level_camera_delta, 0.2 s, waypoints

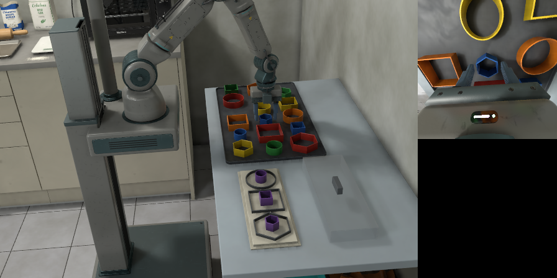R 161 916 1630, -1 100 -1, 100 1 4, 60. Base. Camera 949, -3 52 85, 100 6 0

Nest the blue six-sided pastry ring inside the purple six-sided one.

R499507500500498500483 B500500499
